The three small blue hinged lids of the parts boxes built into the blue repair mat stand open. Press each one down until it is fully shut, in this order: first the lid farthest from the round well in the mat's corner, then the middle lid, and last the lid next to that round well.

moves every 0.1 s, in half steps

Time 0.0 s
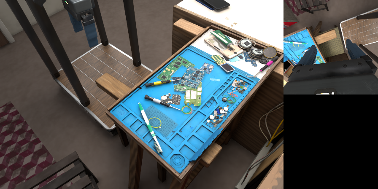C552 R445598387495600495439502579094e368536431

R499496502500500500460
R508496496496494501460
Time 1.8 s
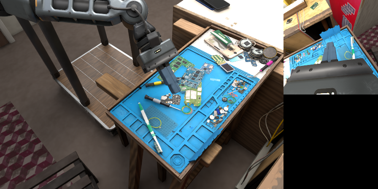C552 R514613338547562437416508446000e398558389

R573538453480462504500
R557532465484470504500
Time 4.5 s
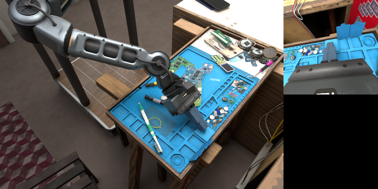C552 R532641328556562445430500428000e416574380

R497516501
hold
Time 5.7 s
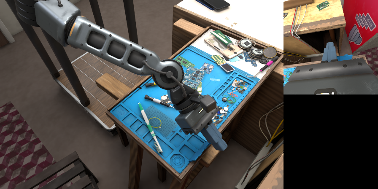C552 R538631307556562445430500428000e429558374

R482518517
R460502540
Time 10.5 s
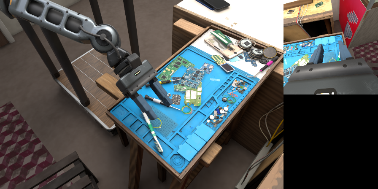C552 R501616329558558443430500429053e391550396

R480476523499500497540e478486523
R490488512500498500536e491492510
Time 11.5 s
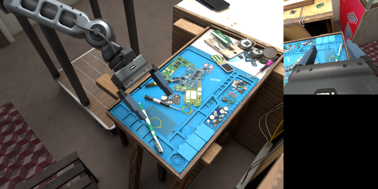C552 R499614331559558443430500428094e388548399

hold
hold
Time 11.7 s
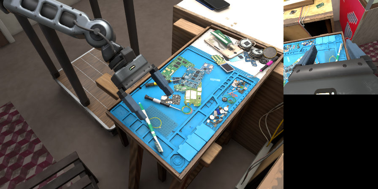C552 R499614331559558443430500428094e388548399

done
